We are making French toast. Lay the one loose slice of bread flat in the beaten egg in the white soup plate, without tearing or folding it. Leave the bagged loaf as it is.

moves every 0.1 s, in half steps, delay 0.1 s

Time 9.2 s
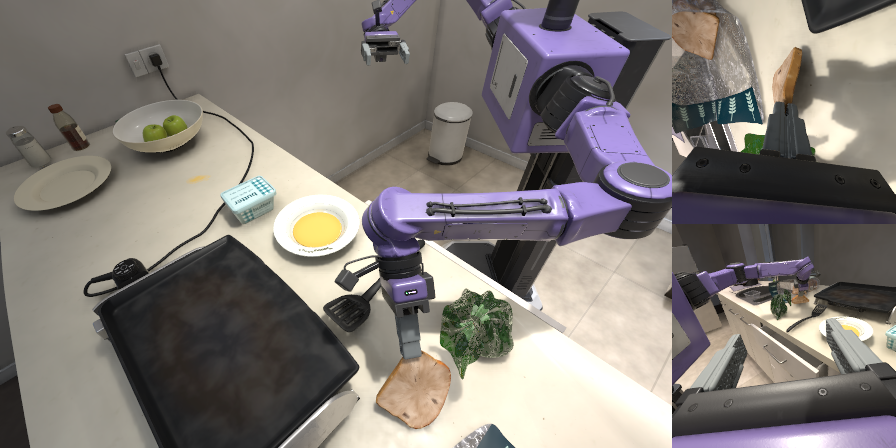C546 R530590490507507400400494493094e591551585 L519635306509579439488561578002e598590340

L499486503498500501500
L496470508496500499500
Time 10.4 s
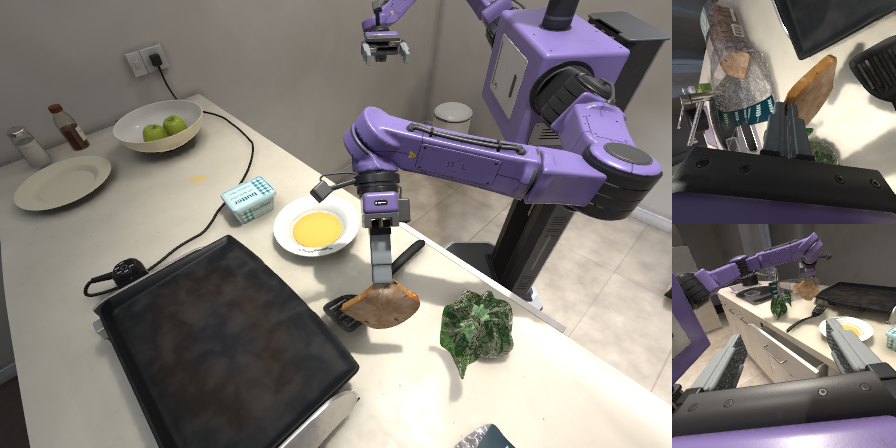C546 R530590490507507400400494493094e591551585 L508611327498571429502571571002e590583343

L437506614501542502500
L437506614501540502500e457496522
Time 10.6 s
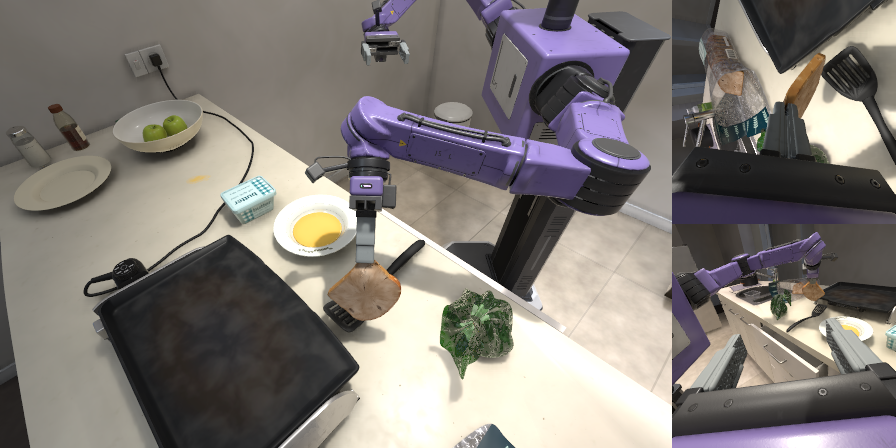C546 R530590490507507400400494493094e591551585 L502611337488570430512571570002e587582345

L437506616500540500500e454498525
L437506616500542500500
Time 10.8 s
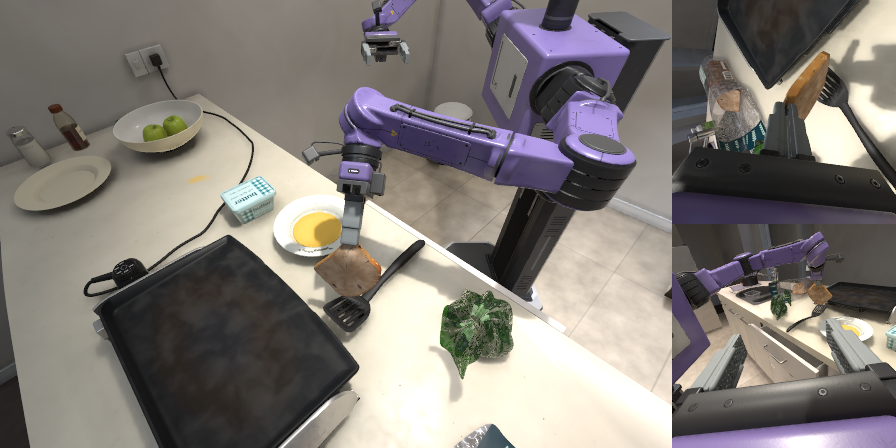C546 R530590490507507400400494493094e591551585 L496612348479570432520571567002e583581347

L437506616502542499500
L437504616502542499500
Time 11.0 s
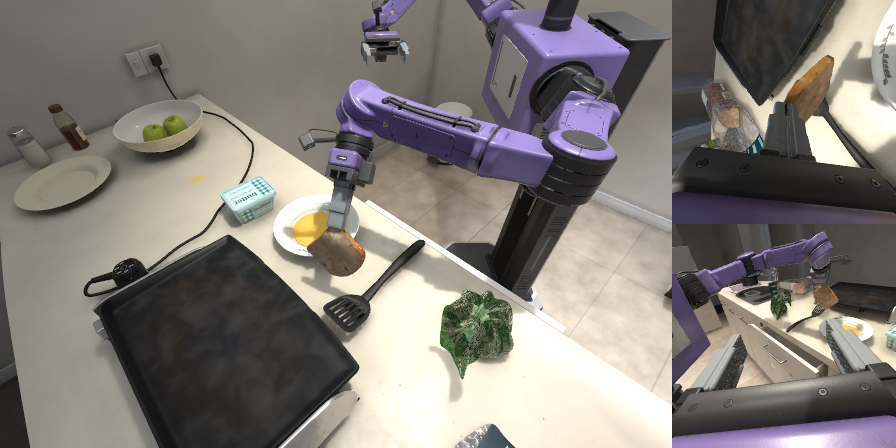C546 R530590490507507400400494493094e591551585 L490613359471570435529571564002e578581350

L440504613502540499500
L443504609501540502500
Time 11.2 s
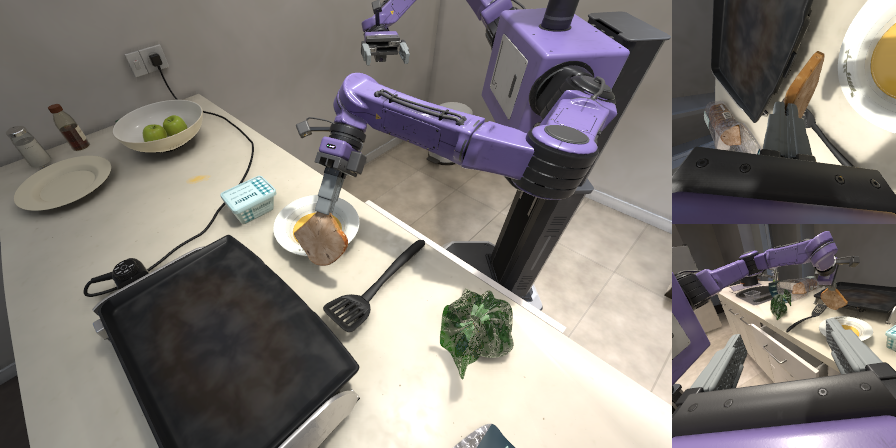C546 R530590490507507400400494493094e591551585 L484613370463571440538571560002e574580353

L449504597501536502500
L455504582501530502500e466510529
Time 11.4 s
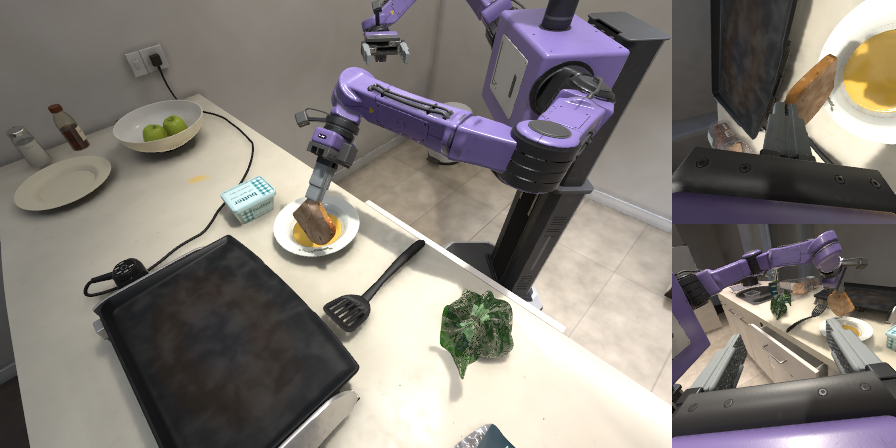C546 R530590490507507400400494493094e591551585 L479613380455571445545571554002e569580356

L465502563500522500500
L476502545500516500500
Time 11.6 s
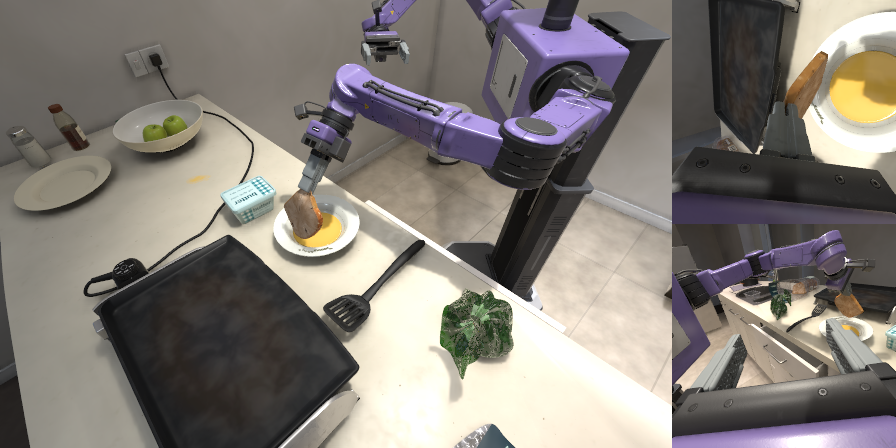C546 R530590490507507400400494493094e591551585 L475614387451571449550571550002e566580359

L486500526501510502500
hold
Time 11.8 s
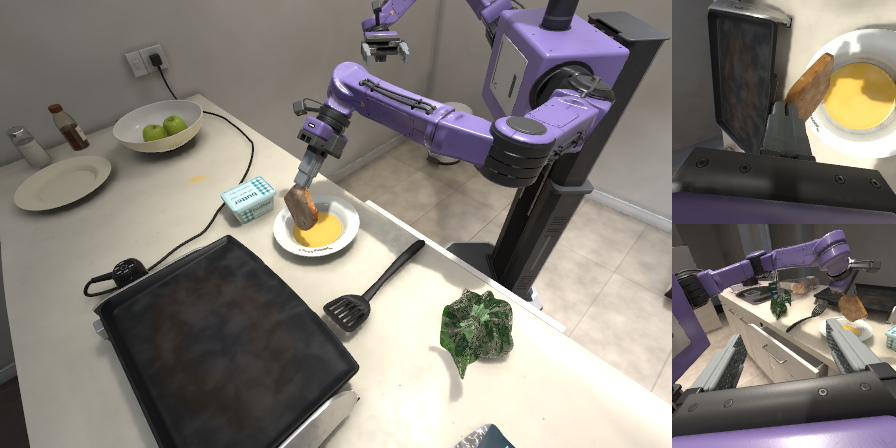C546 R530590490507507400400494493094e591551585 L473614391448571452552571548002e563581361

hold
L500498500
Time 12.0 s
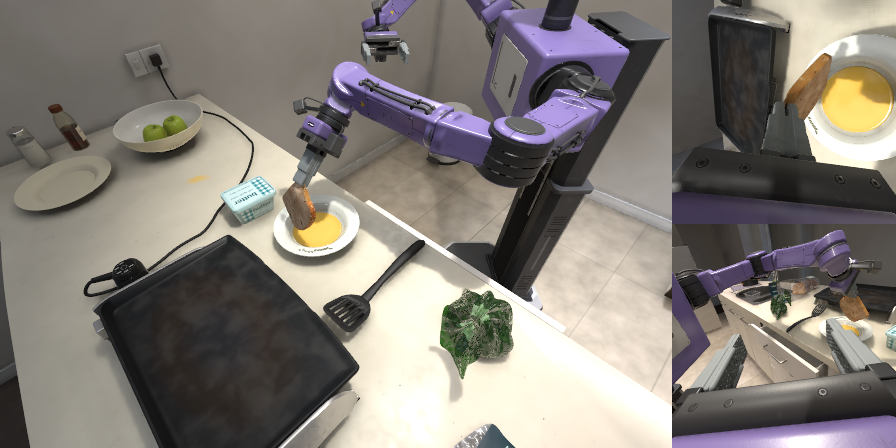C546 R530590490507507400400494493094e591551585 L472614392447571452552571547002e563581362

hold
hold
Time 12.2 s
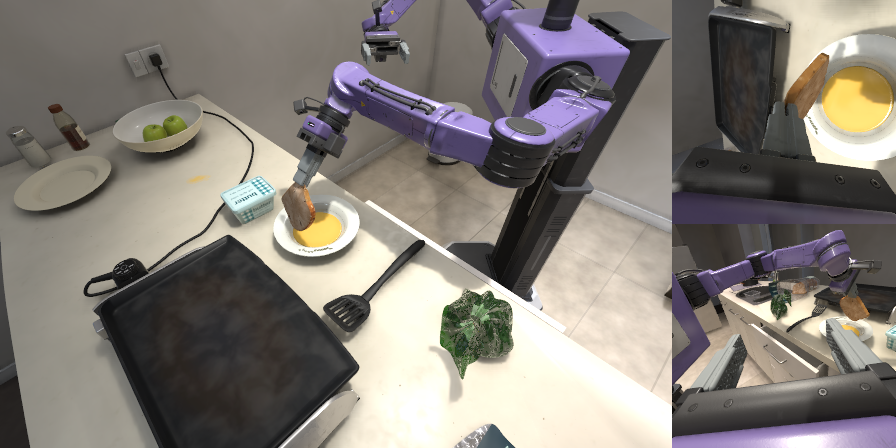C546 R530590490507507400400494493094e591551585 L472614392447571453552571548002e563581362

hold
hold
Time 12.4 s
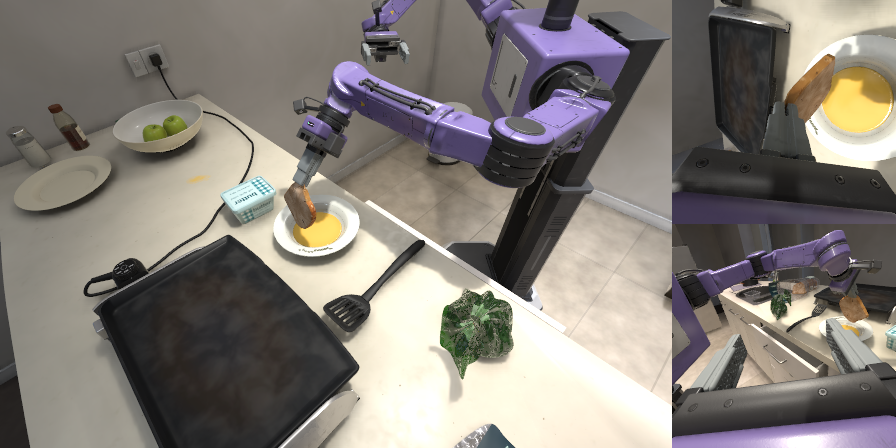C546 R530590490507507400400494493094e591551585 L472614392447571453552571547002e563581362

hold
hold
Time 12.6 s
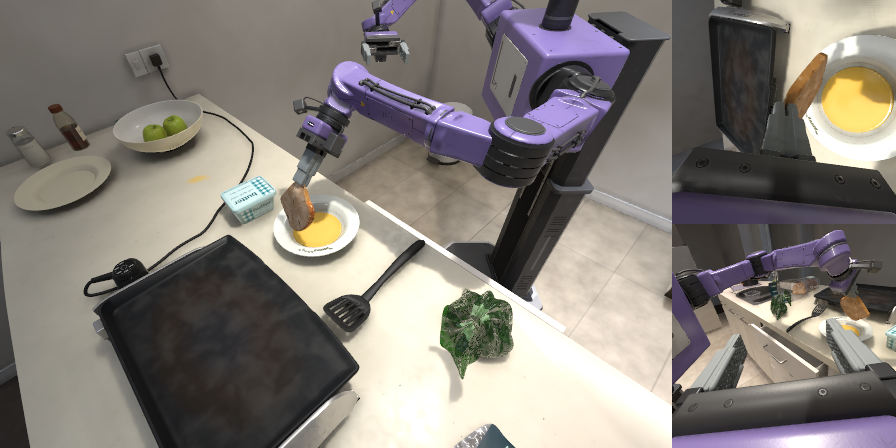C546 R530590490507507400400494493094e591551585 L472614392447570453552571547002e563581362

hold
hold
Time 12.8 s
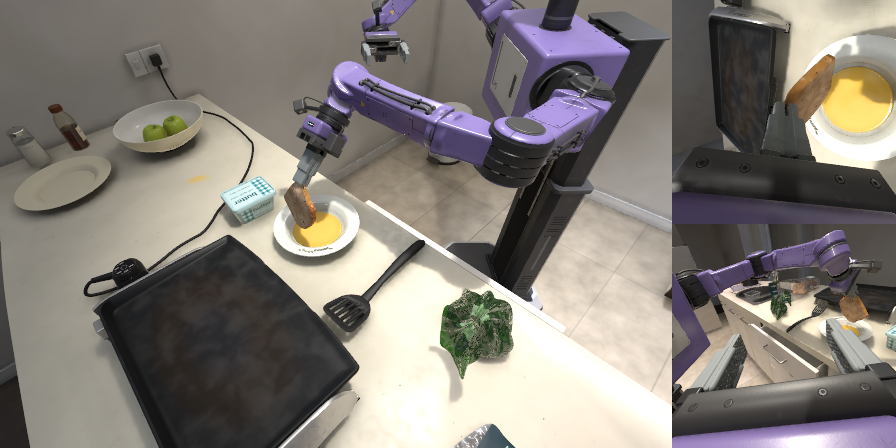C546 R530590490507507400400494493094e591551585 L472614392447570453552571547002e563581362

L503518501
L506536500
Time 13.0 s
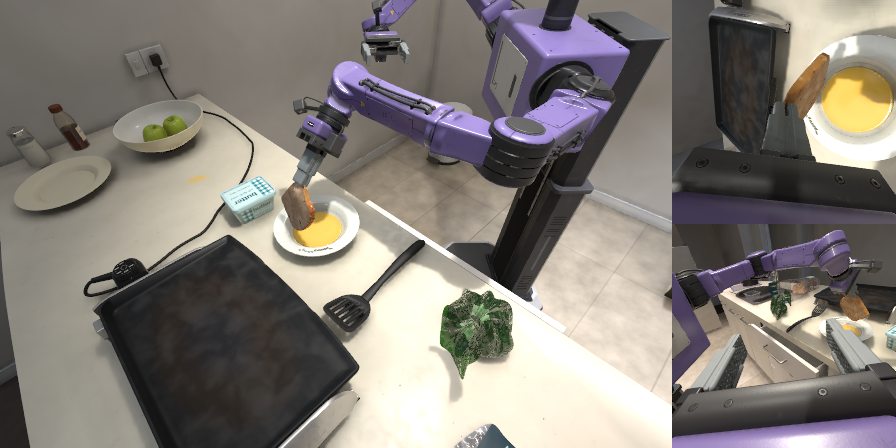C546 R530590490507507400400494493094e591551585 L472614392447570453552571548002e563581362

L509548501
L511548502
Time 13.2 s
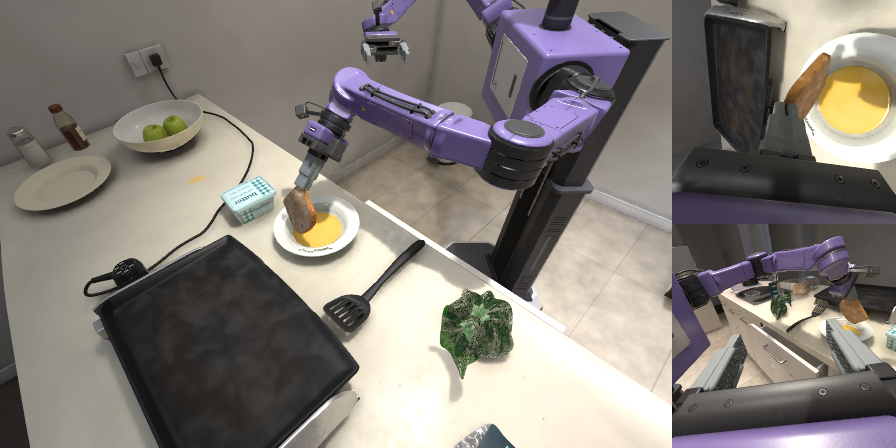C546 R530590490507507400400494493094e591551585 L473618392447570452552571547002e563582361

L516542509501500497500
L520538514504500494500
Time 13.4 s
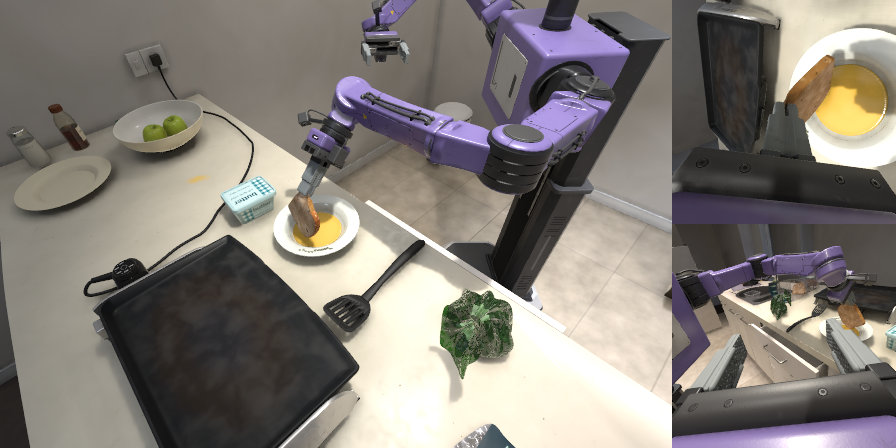C546 R530590490507507400400494493094e591551585 L474622392447570452552571547002e564584361

L522532520506500494500
L524530521506500494500
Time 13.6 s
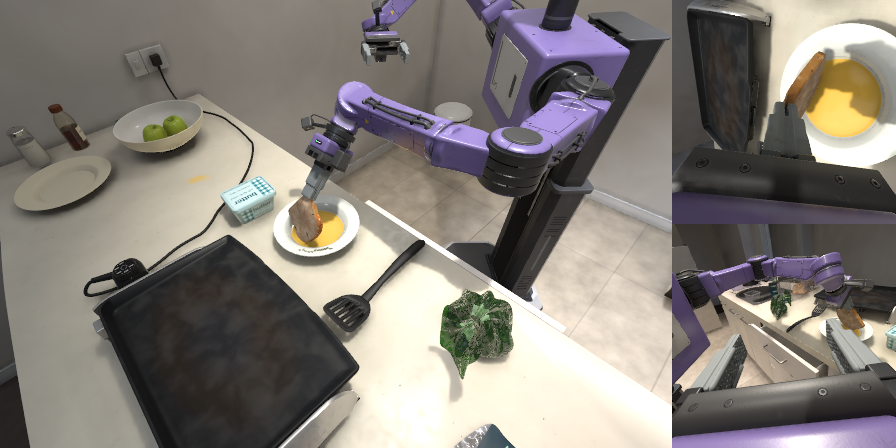C546 R530590490507507400400494493094e591551585 L476626394449572454554569549002e564585361

L525530523506500494500
L527532522507500491500
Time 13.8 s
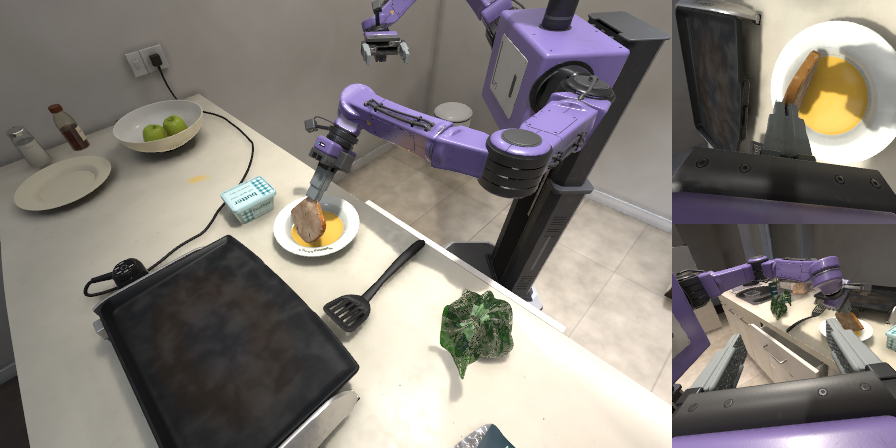C546 R530590490507507400400494493094e591551585 L478629396450574455555567550002e564585360

L525534523509500490500
L524536521509500490500
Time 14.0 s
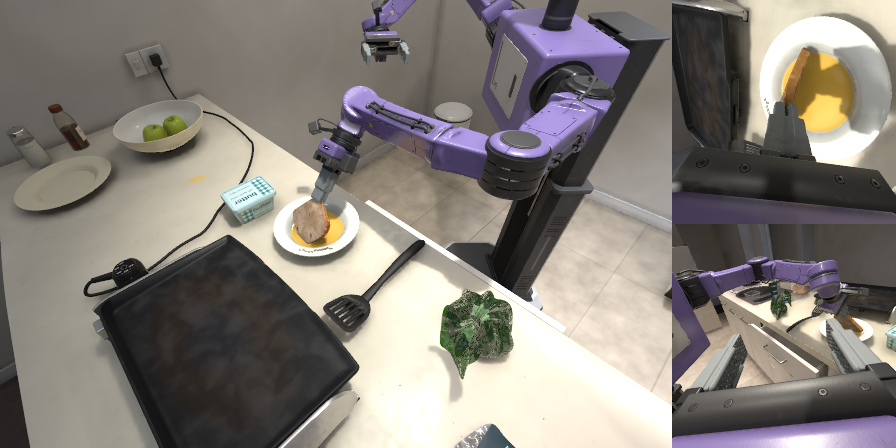C546 R530590490507507400400494493094e591551585 L480632398452577457557564551002e564586360

L522536520509500490500
L518534515509502488500
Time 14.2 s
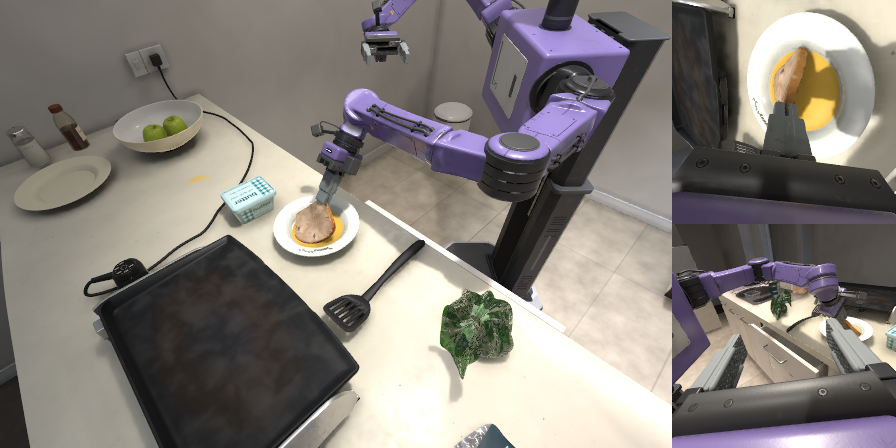C546 R530590490507507400400494493094e591551585 L483635400455579459559561553002e564587360

L512532511509500490500
L507532508509500490500e498518501
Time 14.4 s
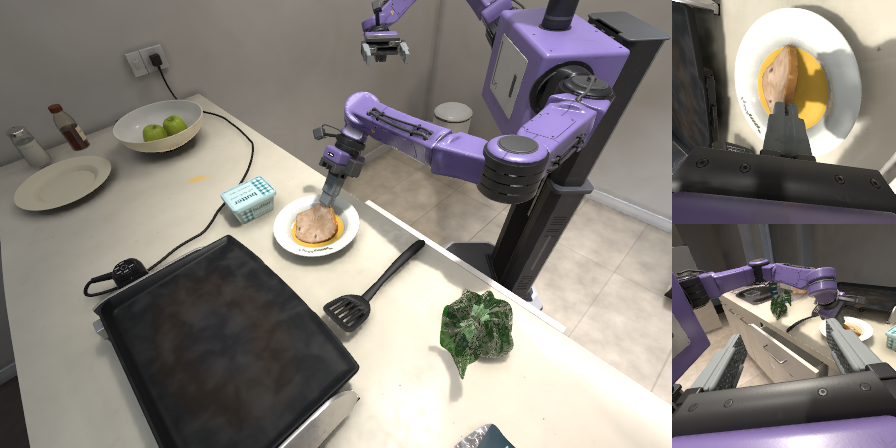C546 R530590490507507400400494493094e591551585 L484638401457582462561557555002e564588360

L506532506509500490500e498518501
L504528505507500491500e502518499
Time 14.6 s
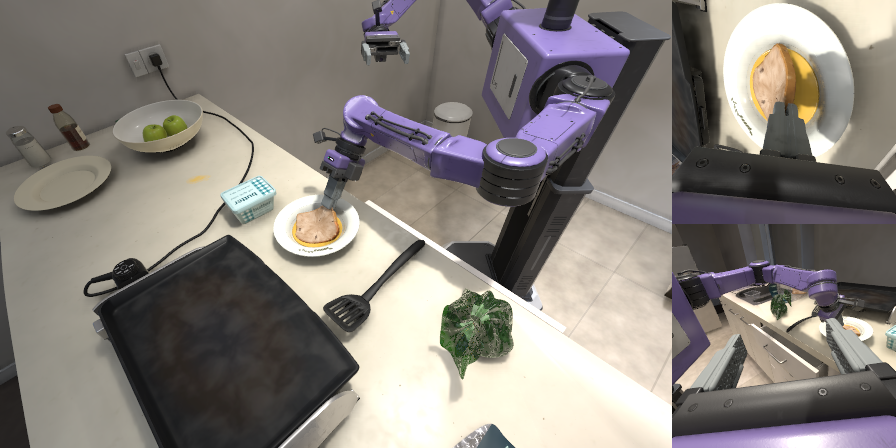C546 R530590490507507400400494493094e591551585 L485641402460584464562554557002e564589360

L503518503
L503508501503500497500
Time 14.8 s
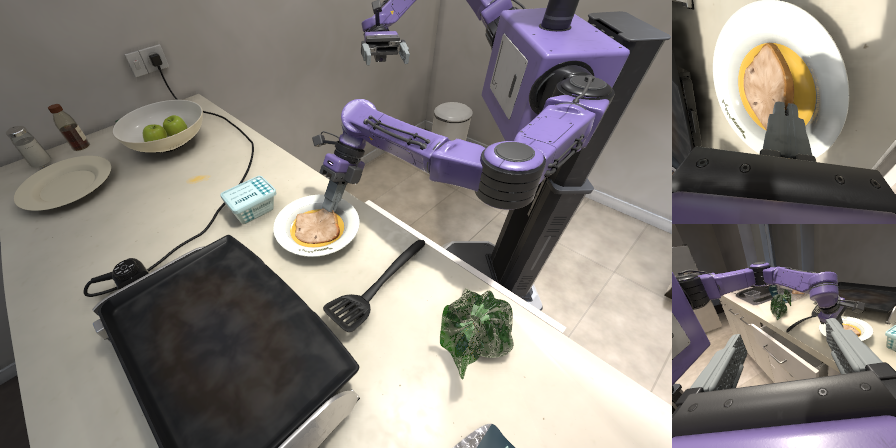C546 R530590490507507400400494493094e591551585 L485644402462586466564551558002e564591360

L500500500
hold
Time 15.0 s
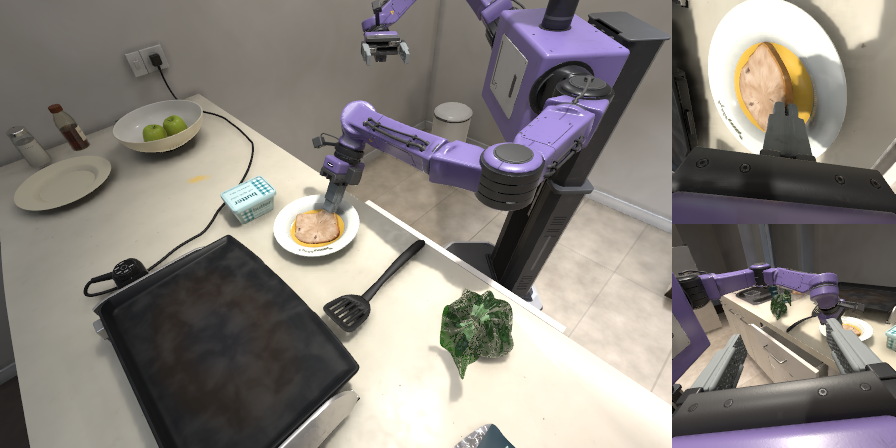C546 R530590490507507400400494493094e591551585 L485645403463587467564550558002e563592360

hold
L497498499500500500511
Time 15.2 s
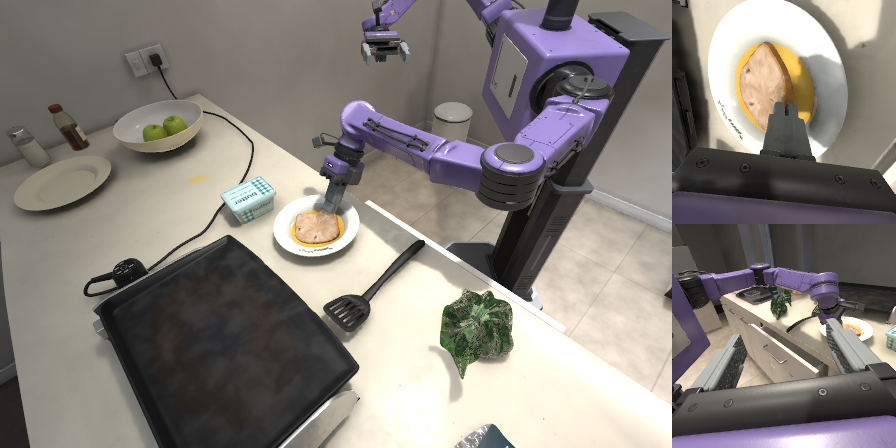C546 R530590490507507400400494493094e591551585 L485644402463587467564550558002e564592360

L497496497
L497494497
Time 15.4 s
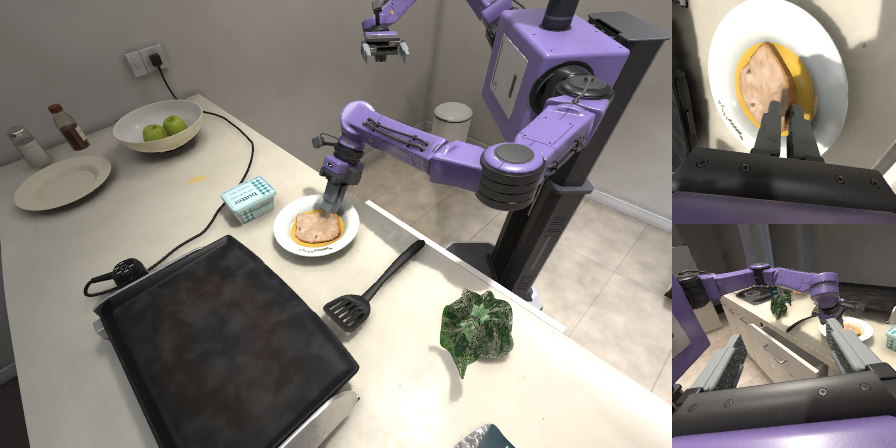C546 R530590490507507400400494493094e591551585 L485644402463587467564550558013e564592360

L500492500
L506480504
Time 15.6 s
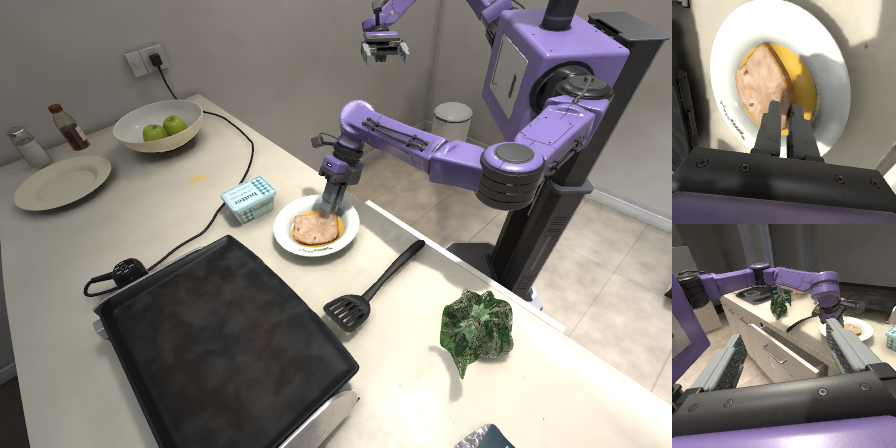C546 R530590490507507400400494493094e591551585 L485644402463587467564550558013e564592360

L510464509498500501515
L515448514497500503500
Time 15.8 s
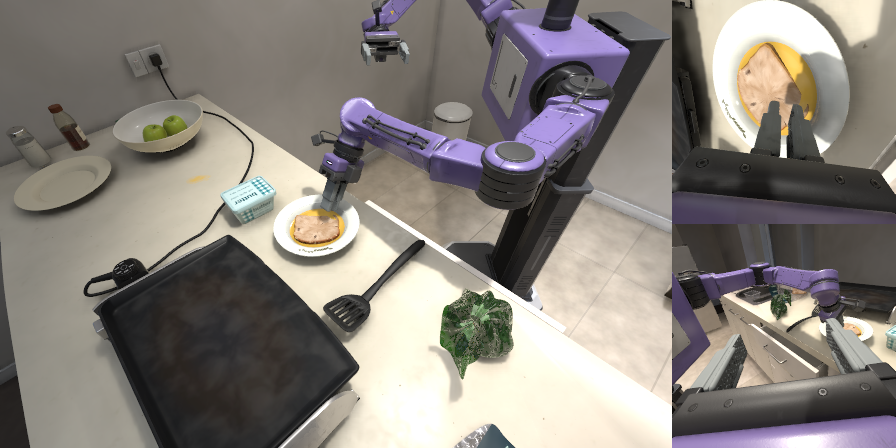C546 R530590490507507400400494493094e591551585 L485642402463587467564550558026e564591360

L522436520494500506522
L528426524491500510500
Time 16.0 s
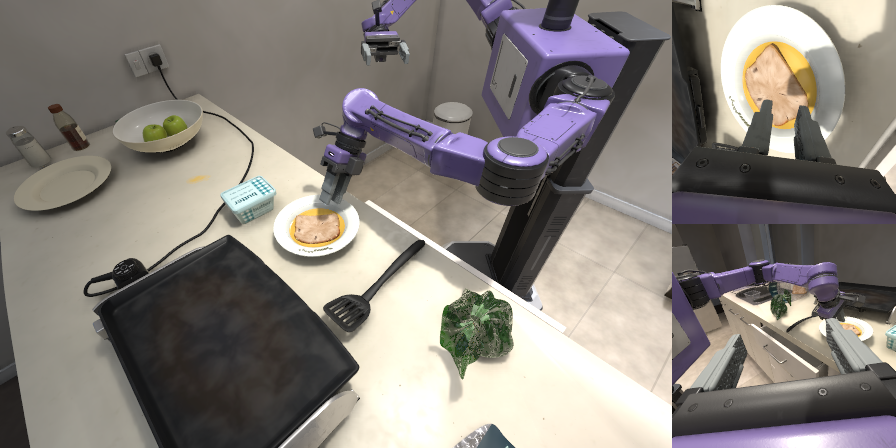C546 R530590490507507400400494493094e591551585 L487637404462586466564551558043e564589360

L528422526489500512510
L525432523491500510500
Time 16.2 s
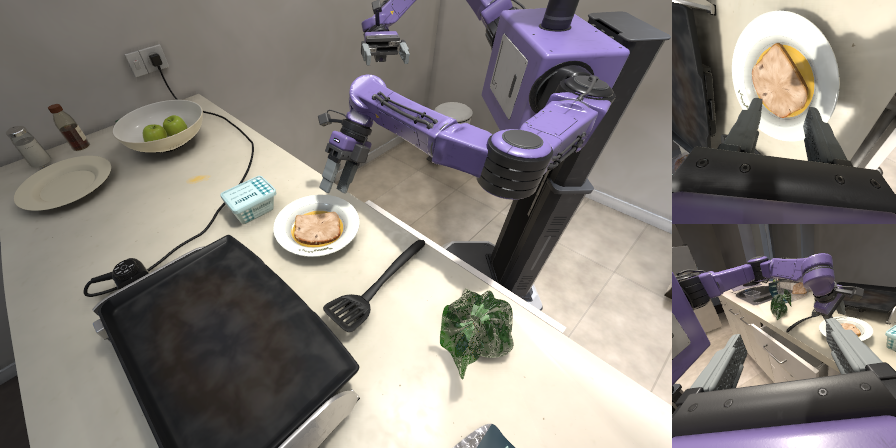C546 R530590490507507400400494493094e591551585 L490630406459583463562555556060e564586360

L519450517492500507500
L509474507
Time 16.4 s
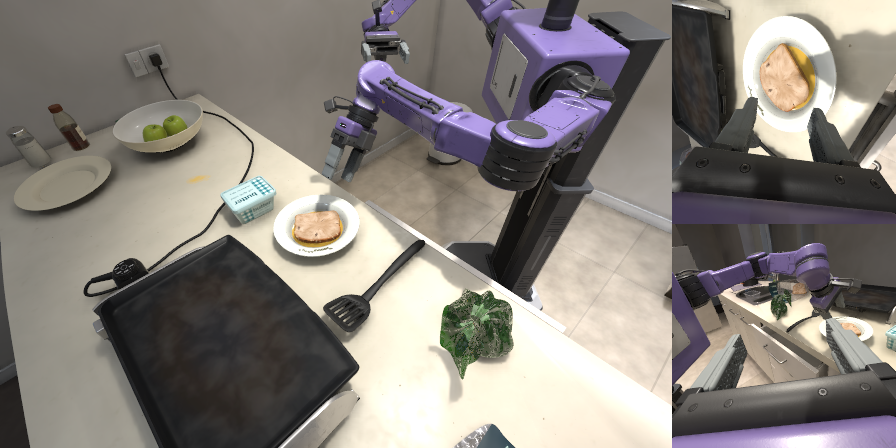C546 R530590490507507400400494492094e591551585 L492623408456581461560559554060e564582361

L503490503
hold
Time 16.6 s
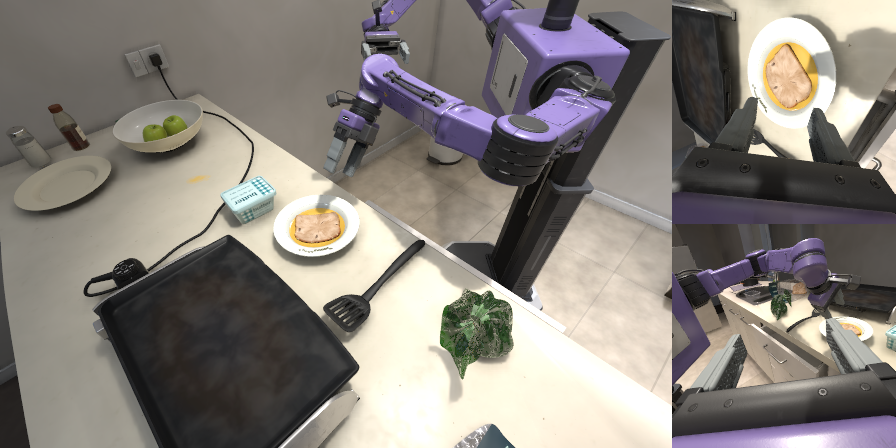C546 R530590490507507400400494493094e591551585 L493621409455580460560560553060e564580361

hold
hold
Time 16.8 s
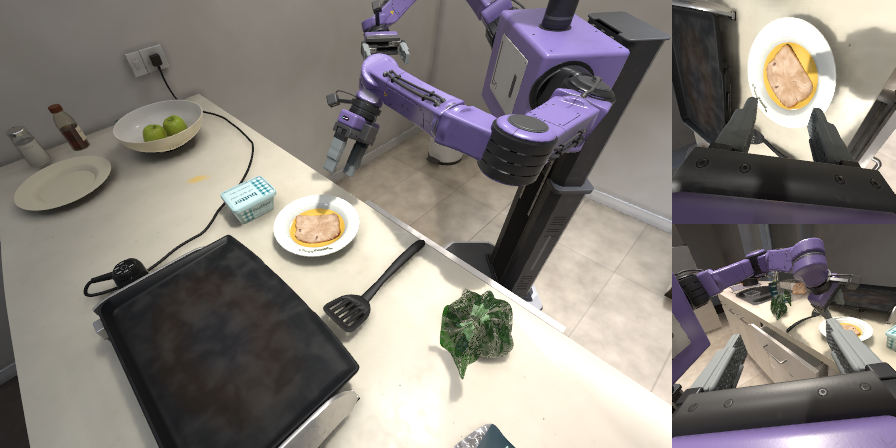C546 R530590490507507400400494493094e591551585 L493621409455580460560560553060e564580361

L500498500
hold
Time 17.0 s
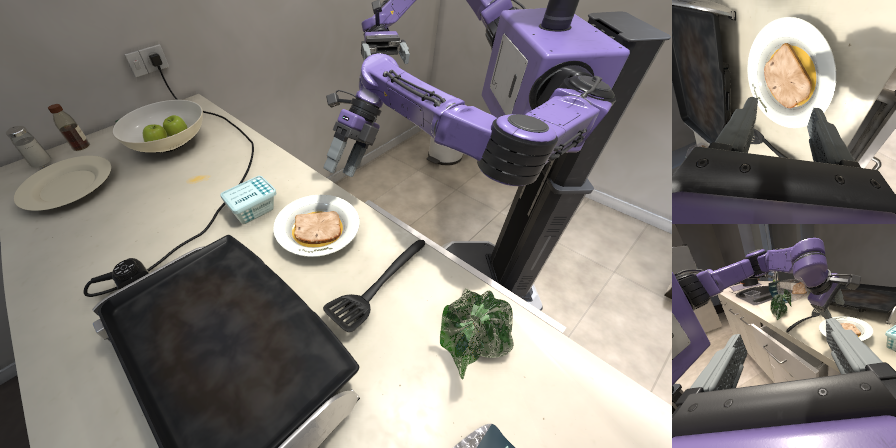C546 R530590490507507400400494493094e591551585 L493621409455580460560560553060e564580361

hold
hold
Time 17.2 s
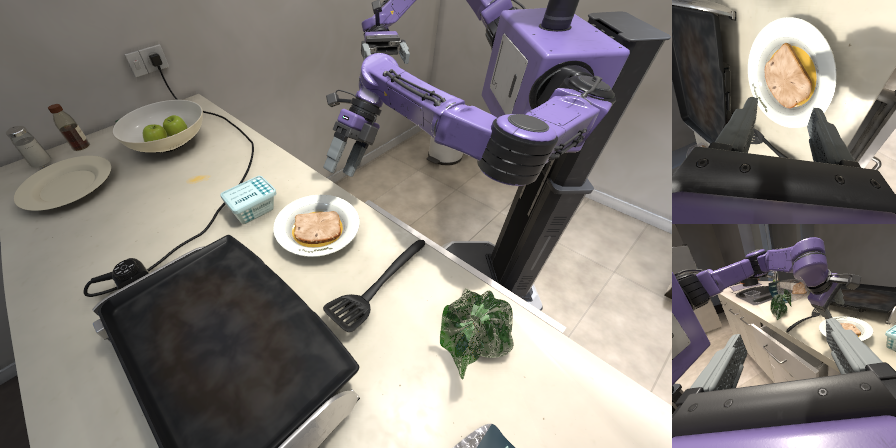C546 R530590490507507400400494493094e591551585 L493621409455580460560560553060e564580361

hold
hold
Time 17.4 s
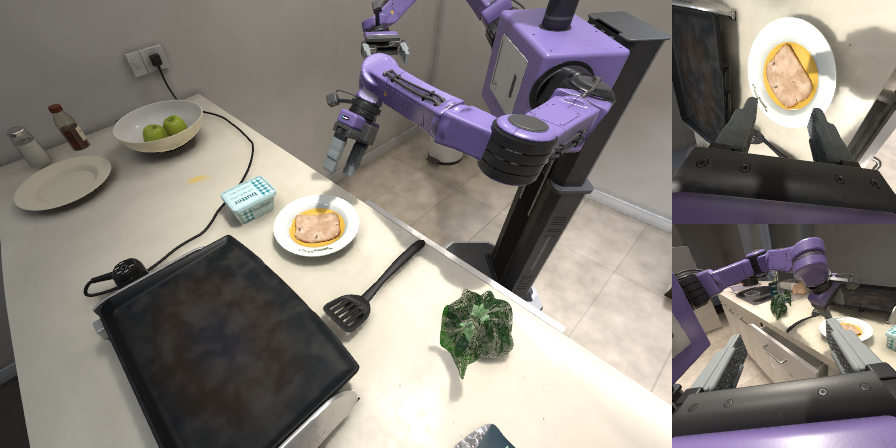C546 R530590490507507400400494493094e591551585 L493621409455580460560560553060e564580361

hold
hold
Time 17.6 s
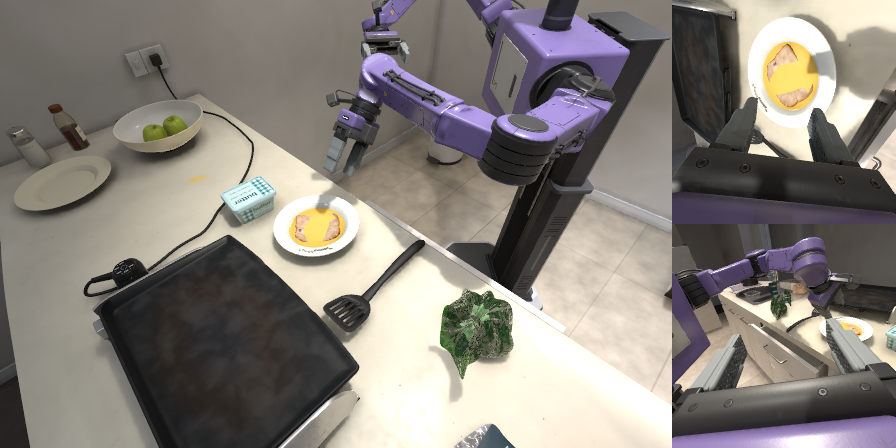C546 R530590490507507400400494493094e591551585 L493621409455580460560560553060e564580361

hold
hold
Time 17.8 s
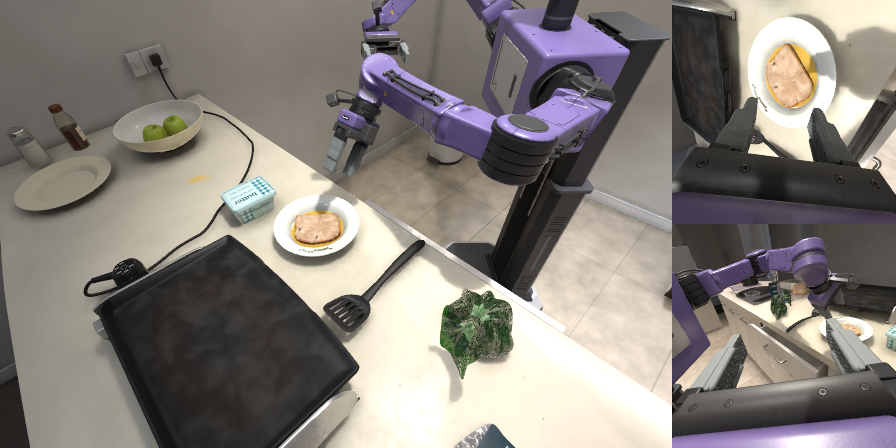C546 R530590490507507400400494493094e591551585 L493621409455580460560560553060e564580361

hold
hold
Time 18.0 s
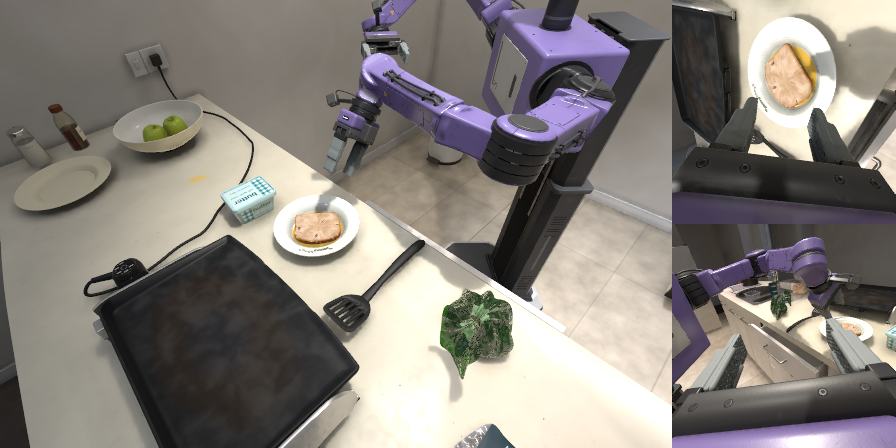C546 R530590490507507400400494493094e591551585 L493621409455580460560560553060e564580361

hold
hold
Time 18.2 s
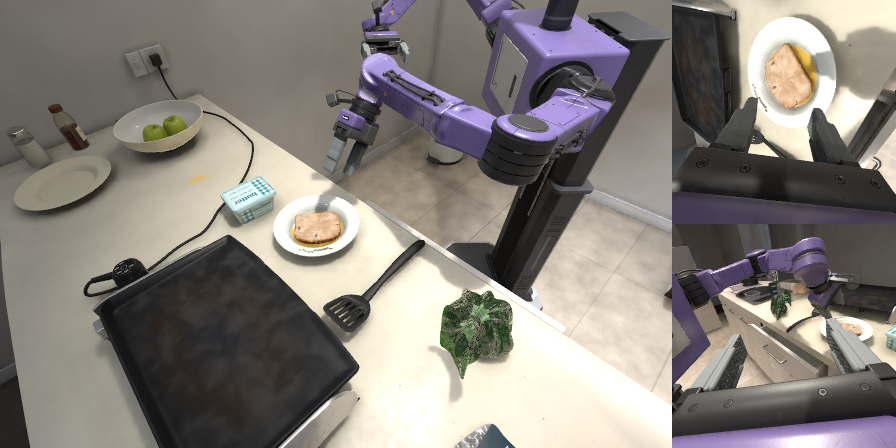C546 R530590490507507400400494493094e591551585 L493621409455580460560560553060e564580361

hold
hold
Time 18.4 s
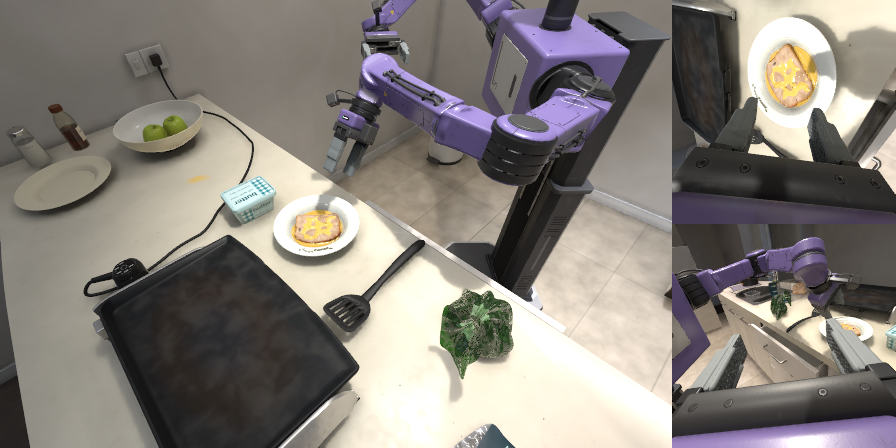C546 R530590490507507400400494493094e591551585 L493621409455580460560560553060e564580361

hold
hold
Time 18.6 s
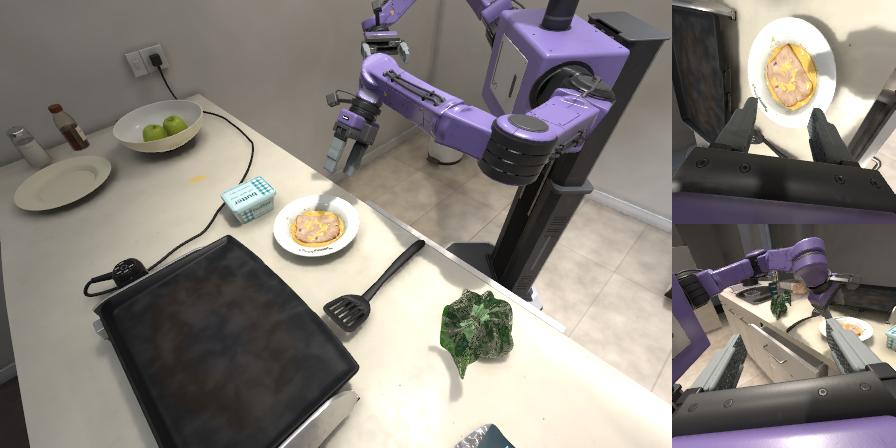C546 R530590490507507400400494493094e591551585 L493621409455580460560560553060e564580361

hold
hold
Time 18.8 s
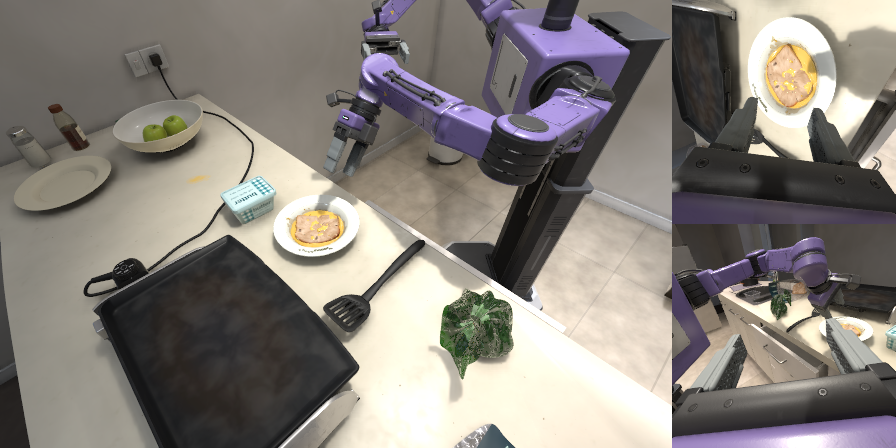C546 R530590490507507400400494493094e591551585 L493621409455580460560560553060e564580361

hold
hold
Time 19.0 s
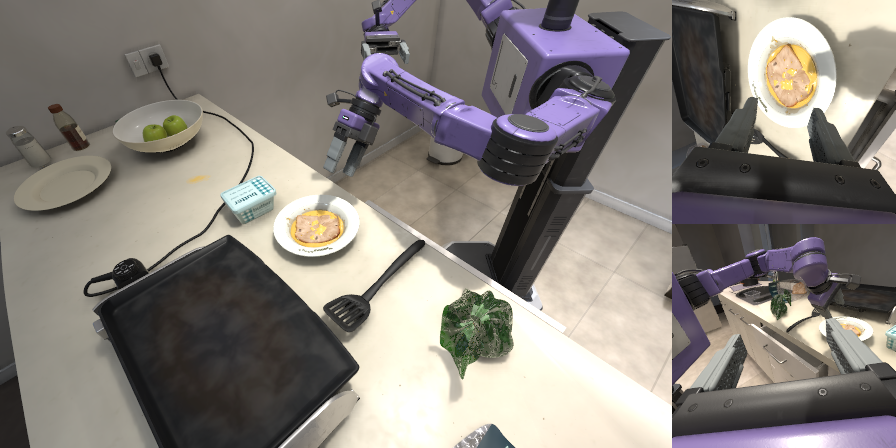C546 R530590490507507400400494493094e591551585 L493621409455580460560560553060e564580361

hold
hold
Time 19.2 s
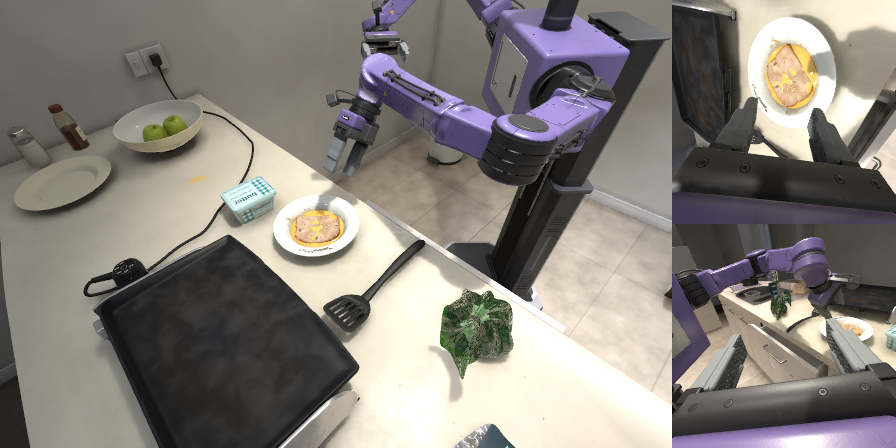C546 R530590490507507400400494493094e591551585 L493621409455580460560560553060e564580361

hold
hold
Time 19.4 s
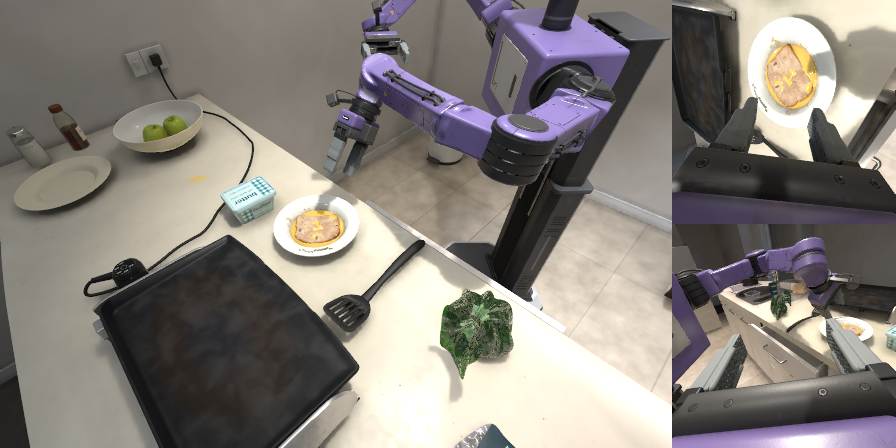C546 R530590490507507400400494493094e591551585 L493621409455580460560560553060e564580361

hold
hold
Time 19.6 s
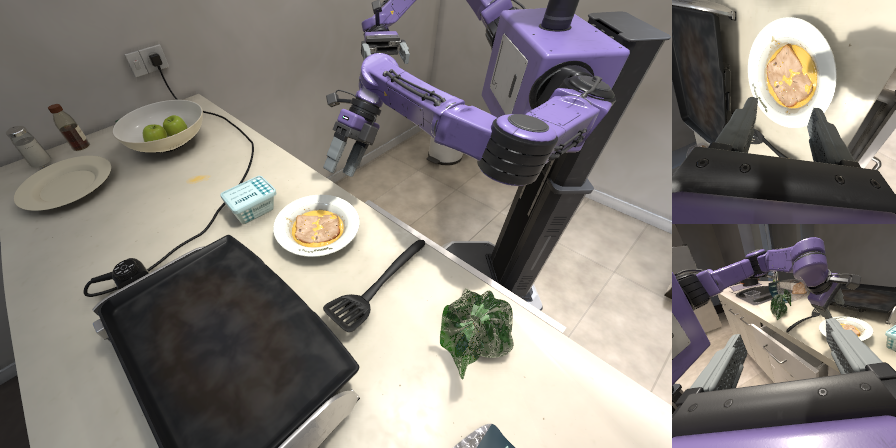C546 R530590490507507400400494493094e591551585 L493621409455580460560560553060e564580361

hold
hold
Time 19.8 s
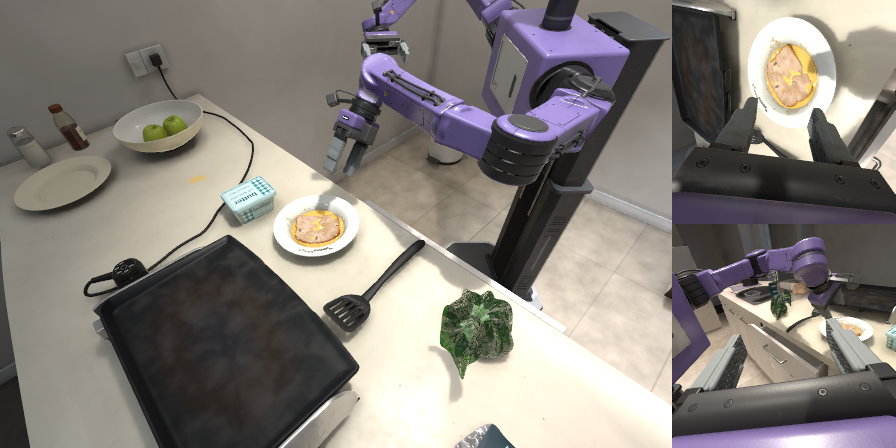C546 R530590490507507400400494493094e591551585 L493621409455580460560560553060e564580361

hold
hold
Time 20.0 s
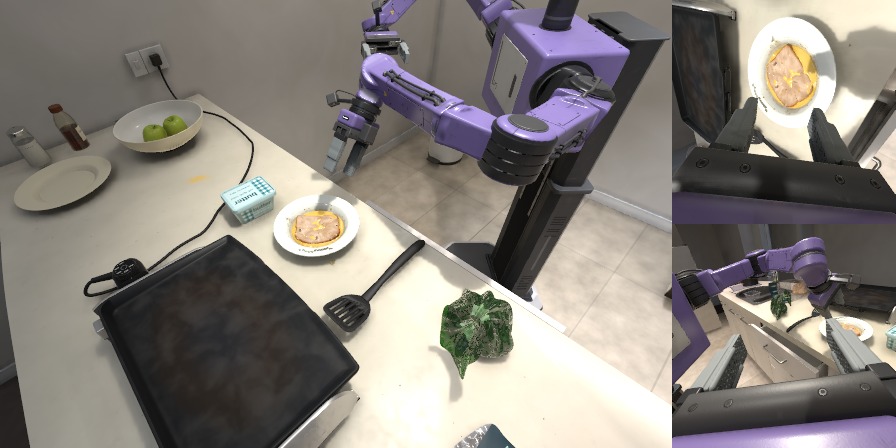C546 R530590490507507400400494493094e591551585 L493621409455580460560560553060e564580361

hold
hold
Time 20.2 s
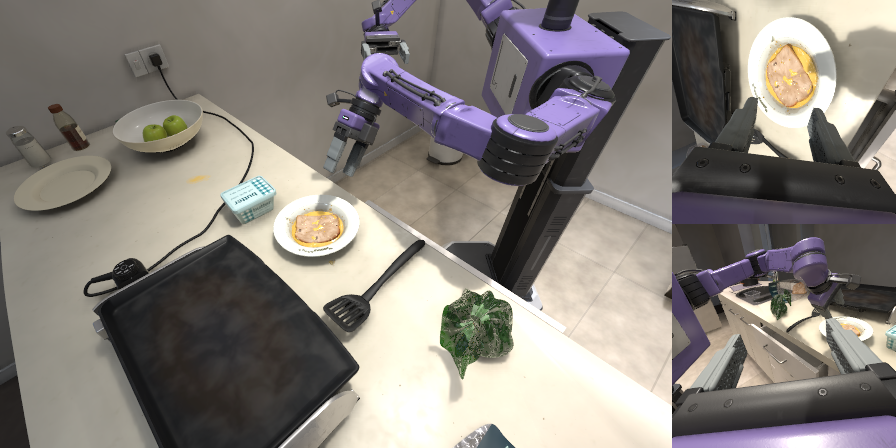C546 R530590490507507400400494493094e591551585 L493621409455580460560560553060e564580361

hold
hold
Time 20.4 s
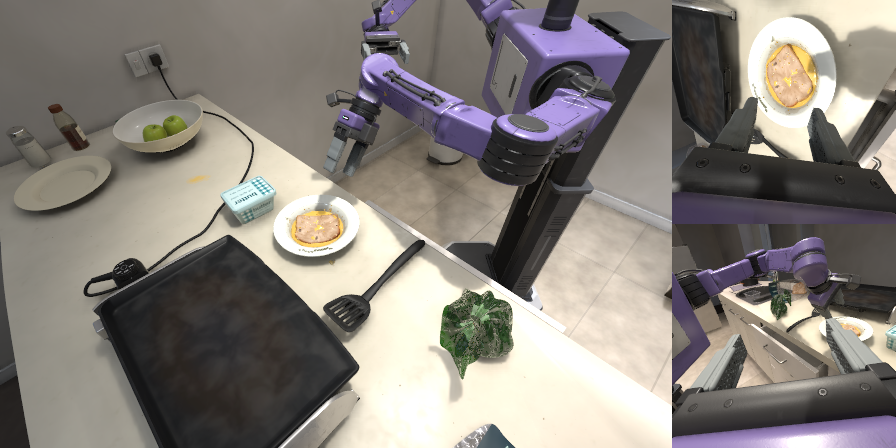C546 R530590490507507400400494493094e591551585 L493621409455580460560560553060e564580361

hold
hold
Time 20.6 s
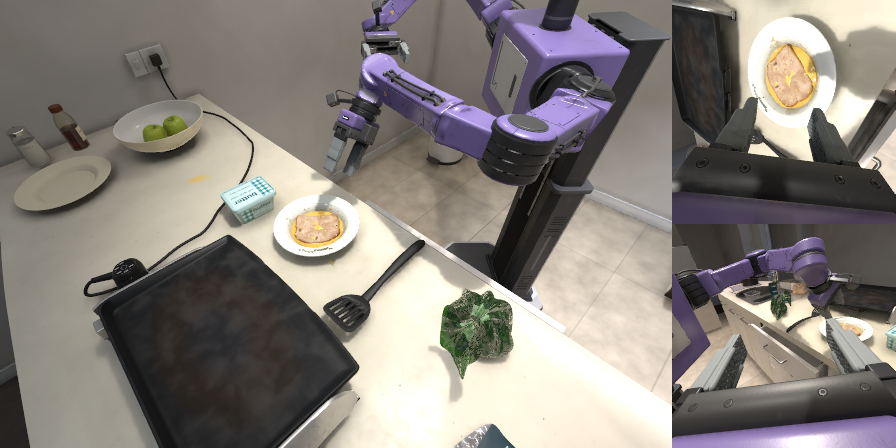C546 R530590490507507400400494493094e591551585 L493621409455580460560560553060e564580361

hold
hold
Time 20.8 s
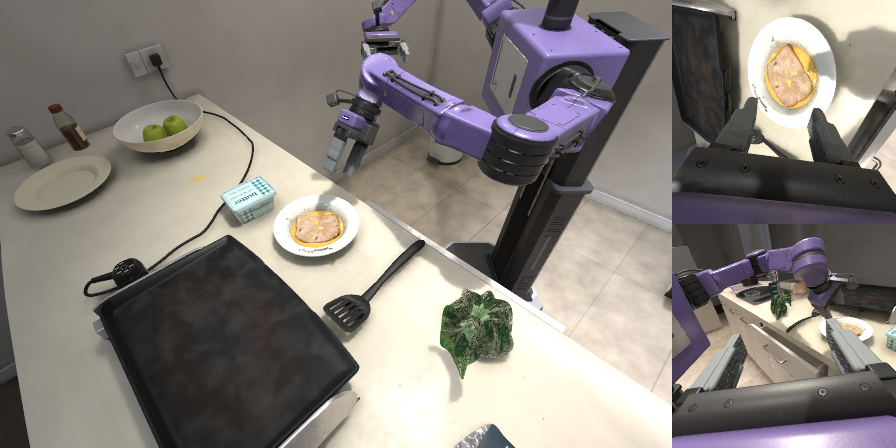C546 R530590490507507400400494493094e591551585 L493621409455580460560560553060e564580361

hold
hold
